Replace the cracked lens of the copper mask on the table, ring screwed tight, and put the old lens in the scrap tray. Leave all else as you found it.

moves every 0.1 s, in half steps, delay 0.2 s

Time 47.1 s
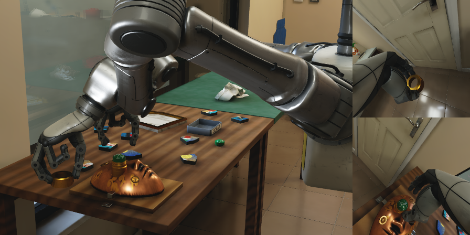C516 R464608559500600500401500515058t513514634i526588635m506587636r489543572e530553632 L441606495500600499594500534040t514478634i526422635m507423635r489454560e494514429

R503506503t501504500i500496500m500496499 Lt502461487
R503518506t501505500i500495500m500494499 Lt502461487
R503530506t501505501i500495500 Lt502461487
R504534504t501504500i500495500m500496500 Lt502461487
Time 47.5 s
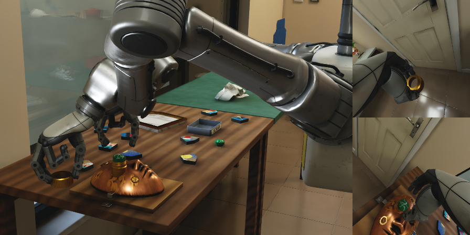C516 R463609559500600500401500515053t513516634i526586635m506585635r489543572e530553632 L441606495500600500594500534040t514478634i526422635m507423635r489454560e494514428

R503532503t501504500i500495500m500496500 Lt502461487
R501526501t501504500i500495500m500496500 Lt502461487
R501518501i500495500m500496500 Lt502461487
R504512502t501503500i500495500m500496500 Lt502461487
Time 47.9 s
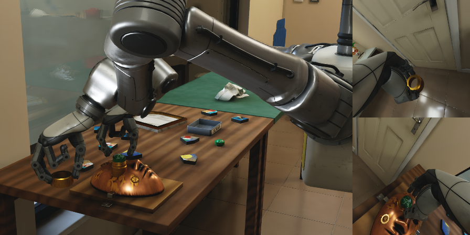C516 R463616559500600500401500515042t514521634i526579635m506579635r489543572e530557633 L441606495500600500594500534040t514478634i526422635m507423635r489454560e494514428

Rt501504500i500495500m501496500 Lt502461487
R503500500i500495500m501496500 Lt502461487
Rt501504500i500495500m500496500 Lt502461487
Rt500499500i500499500m500496500 Lt502461487
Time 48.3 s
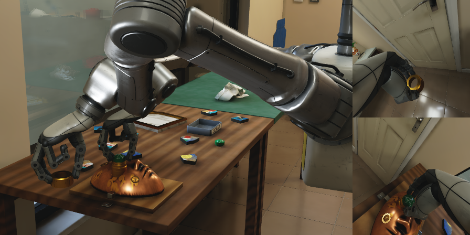C516 R463619559500600500401500515032t514525634i526573636m507574635r489543572e530559633 L441606495500600500594500534040t514478634i526422635m507423635r489454560e494514428

Rt500501500i500498499m499500500 Lt502461487
Rt500506499i499496499m500499499r500500499 Lt502461487
R504498502t501513498i499493499m500496499r500500497 Lt502461487
R506498503t501516497i499492498m500494498r500500497 Lt502461487
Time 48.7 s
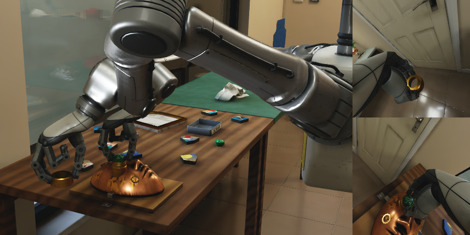C516 R463619559500600500401500515031t514525634i526572635m507572635r489543572e530559632 L441606495500600500594500534040t514478634i526422635m507423635r489454560e494514428

Rt501514497r500500497 Lt502461487
Rt501514496i498490497m500492497r500500497 Lt502461487
Rt501514497r500500497 Lt502461487
Rt501514497r500500497 Lt503461487
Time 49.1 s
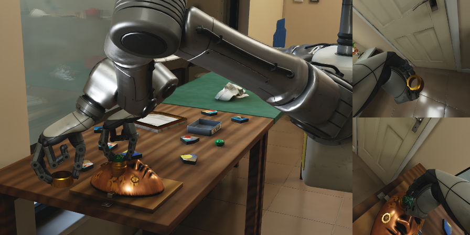C516 R464619560500600500401500515028t515527634i526571636m507571635r489543568e530559633 L441606495500600500594500534040t514478634i526422635m507423635r489454560e494514428

R504496502t501514497r500501497 Lt503461487
R504492502t501514497r500501497 Lt503461487
R504484502t501514497r500501497 Lt503461487
R504474502t501514497i499490498m499493498 Lt503461487
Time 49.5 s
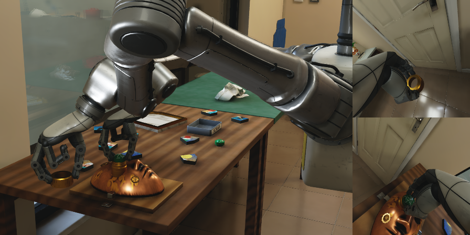C516 R464619560500600500401500515028t515527634i526571636m507571635r489544564e530559633 L441606495500600500594500534040t514478634i526422635m507423635r489454560e494514428

R507470507t501515497r500501498 Lt503461487
R512466524t501515496 Lt503461487
R520466544500502500500t501515496m500494498r500502499 Lt503461487
R531474567500506500500t501515496 Lt503461487
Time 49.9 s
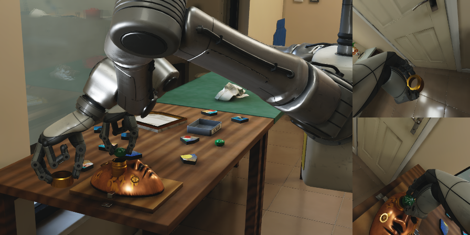C516 R464614561500600500401500515028t515527634i526570636m506570635r489545561e531556633 L441606495500600500594500534040t514478634i526422635m507423635r489454560e494514428

R540486586500508500500t501515496 Lt503461487
R546496594500510500500t501515497 Lt503461487
R547500599500512500500t501515497 Lt503461487
R546502600501512499500t501515497 Lt503461487
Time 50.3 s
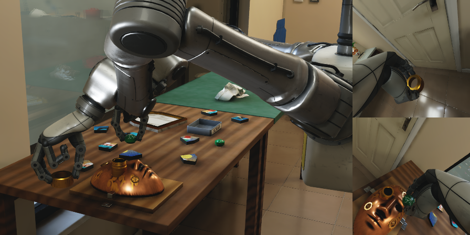C516 R471609576500600500402500520028t515527634i526570636m506570635r489547560e540552644 L441606495500600500594500534040t514478634i526422635m507423635r489454560e494514428

R546502600501510499500t501515496 Lt503461487
R544504599500510500500t501515496 Lt503461487
R546508597499512499500t501515496 Lt503461487
R546510597500512497500t501515496 Lt503461487
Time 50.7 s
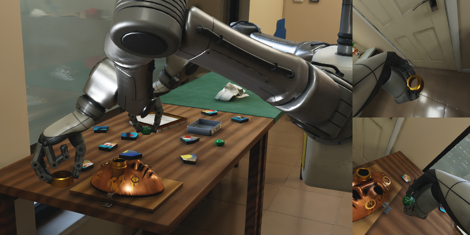C516 R480610598499600500404499528028t515527634i526570636m506570635r489547560e557551658 L441606495500600500594500534040t514478634i526422635m507423635r489454560e494514428

R546512597501512499500t501515496 Lt503461487
R546514597500512500500t501515497 Lt503461487
R546516597500512500500t501515497 Lt503461487
R543516597501512499500t501515497 Lt503461487
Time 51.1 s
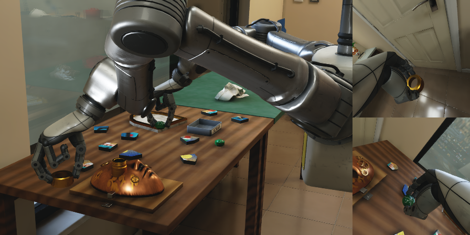C516 R490613620500600500407500536028t515527634i526570636m506570635r489547560e576550667 L441606495500600500594500534040t514478634i526422635m507423635r489454560e494514428

R543514597501512499500t501515496 Lt503461487
R544514596500512500500t501515496 Lt503461487
R546516594500512500500t501515496 Lt503461487
R546516597501512501500t501515496 Lt503461487
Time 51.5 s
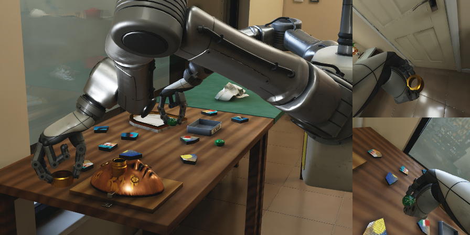C516 R499617641500600500410500545028t515527634i526570636m506570635r489547560e595548672 L441606495500600500594500534040t514478634i526422635m507423635r489454560e494514428

R544514596501510501500t501515497 Lt503461487
R544514596500510500500t501515497 Lt503461487
R544516596500512500500t501515497 Lt503461487
R544516596500512500500t501515496 Lt503461487
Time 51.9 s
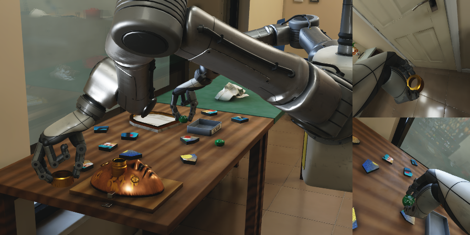C516 R509620663500600500414500552028t515527634i526570636m506570635r489547560e610546673 L441605495500600500594500534040t514478634i526422635m507423635r489454560e494514428

R544514596501512501500t501515496 Lt503461487
R543514594501512501500t501515496 Lt503461487
R546514594501512499500t501515497 Lt503461487
R546516594501512499500t501515497 Lt503461487
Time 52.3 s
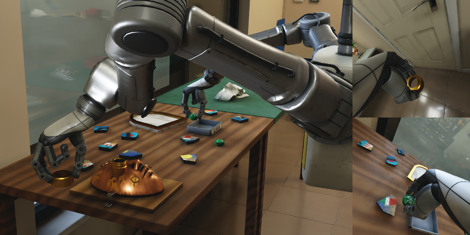C516 R518624684500600500419500559028t515527634i526570636m506570635r489547560e620544672 L441606495500600500594500534040t514478634i526422635m507423635r489454560e494514428

R543514592501510501500t501515497 Lt503461487
R534510573501508501500t501515496 Lt503461487
R524504549501506501500t501515496e496502501 Lt503461487
R512500522t501515496 Lt503461487
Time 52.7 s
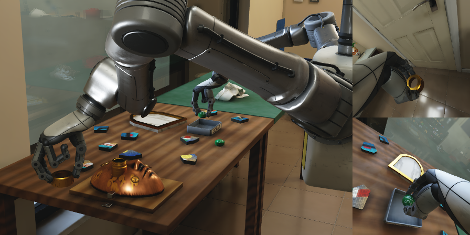C516 R527628705500600500424500565028t515527634i526570636m506570635r489547560e625544671 L441605496500600500594500534040t514478634i526422635m507423635r489454560e494514428

R504498504t500515497 Lt503461487
Rt500515497 Lt503461487
Rt500515497 Lt503461487
R500496497t500515496 Lt503461487
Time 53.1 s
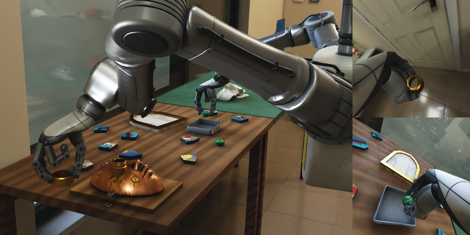C516 R529629709500600500425500567028t515526634i526570636m506570635r489547560e625544671 L441606495500600500594500534040t514478634i526422635m507423635r489454560e494514428

Rt500515496 Lt503461487
R499496496t500515496 Lt503461487
R497494494t500515496 Lt503461487
Rt500515496 Lt503461487
Rt500515497 Lt503461487
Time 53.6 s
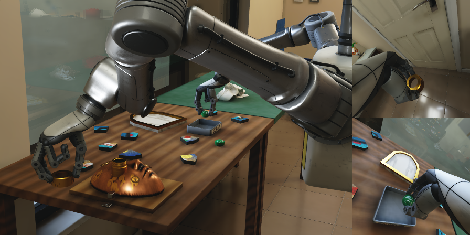C516 R529629709500600500425500567028t515527634i526570636m506570635r489547560e625544671 L441605495500600500594500534040t514478634i526422635m507423635r489454560e494514428

R502498496t500515497 Lt503461487
Rt500515497 Lt503461487
R502500496t500515496 Lt504461487
R502516493t500515496 Lt504461487
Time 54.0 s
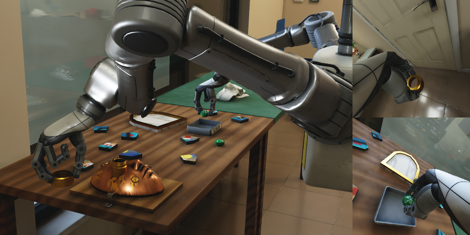C516 R528629709500600500425500567028t515526634i526570636m506570635r489547560e625544671 L441605495500600500594500534040t514478634i526422635m507423635r489454560e494514428

R500532489499500501500t500515496 Lt504461487
R499540487t500515496 Lt504461487
R499542487499500501500t500515497 Lt504461487
R502536490t500515497 Lt504461487
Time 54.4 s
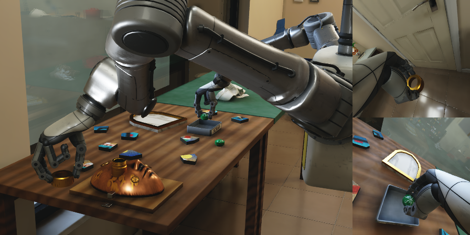C516 R528633708499600500426500567028t515527634i526570636m506570635r489547560e624545672 L441605495500600500594500534040t514478634i526422635m507423635r489454560e494514428

R503526494t500515497 Lt504461487
R503516497t500515496 Lt504461487
R501508499t500515496 Lt504461487
Rt500515496m500495498 Lt504461487
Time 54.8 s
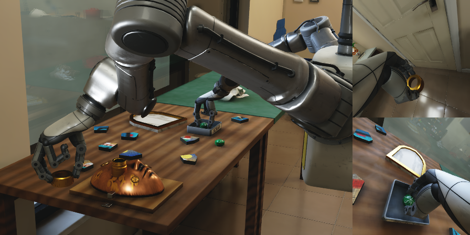C516 R528641706499600499426500567028t515526634i526570636m506570635r489547560e622549672 L441606496500600500594500534040t514478634i526422635m507423635r489454560e494514428

Rt500515496 Lt504461487
R501500499t500515496 Lt504461487
Rt500515496 Lt504461487
Rt500511498i499494498m500496499 Lt504461487
Rt500503500i500498500m500499500 Lt504461487
Rt500499500i500501500m500501500 Lt504461487
R501500499500498500500 Lt504461487
R501496499i500501500m500501500 Lt504461487
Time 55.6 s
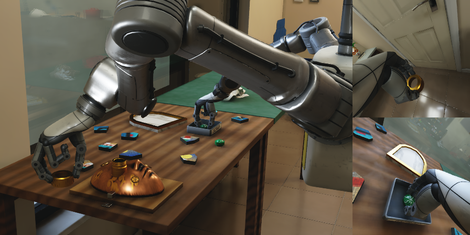C516 R528642707499600499426500567029t514526634i526571636m507571635r489547560e622549672 L441606495500600500594500534040t514478634i526422635m507423635r489454560e494514428

R502482496t500499500i500501500m500501500 Lt504461487
R502464493t500497500i500504500m500503500 Lt504461487
R506450480501498501500t499493500i499508499m500508500r500498504 Lt504461487
R512446461500496500500t499491500i499511499m500511500r500499505 Lt504461487
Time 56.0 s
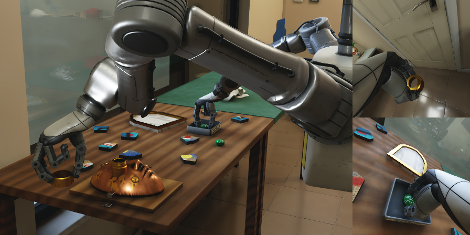C516 R528641706499600499425500566032t514524634i526572636m507572635r489547560e622549672 L441606496500600500594500534040t514478634i526422635m507423635r489454560e494514428

R518458438501494499500t498490500i500512500m500512500r500499506 Lt504461487
R523474417501492499500t499494500r500499506 Lt504461487
R528490404499494499500t500498500 Lt504461487
R531500399499494499500t500501500r500498504 Lt504461487
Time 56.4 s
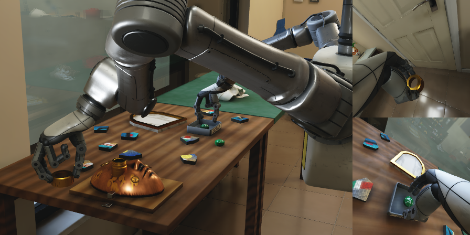C516 R531631699499600500423499564053t513515634i526584635m507584635r489546565e628542670 L441605495500600500594500534040t514478634i526422635m507423635r489454560e494514428

R529504397500492497500r500499502 Lt504461487
R528504402500494497500 Lt504461487
R523502420499496499500 Lt504461487
R515500447499496499500 Lt504461487
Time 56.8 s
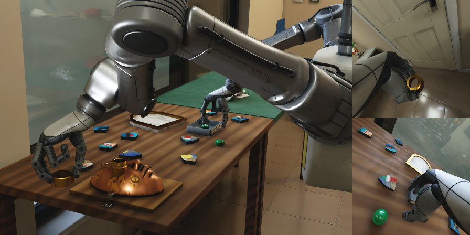C516 R537631678499600501420499560058t512514634i526588636m507588635r489543571e633537668 L441605495500600500594500534040t514478634i526422635m507423635r489454560e494514428

R509500475 Lt504461487
Lt504461487
Lt504461487
Lt504461487
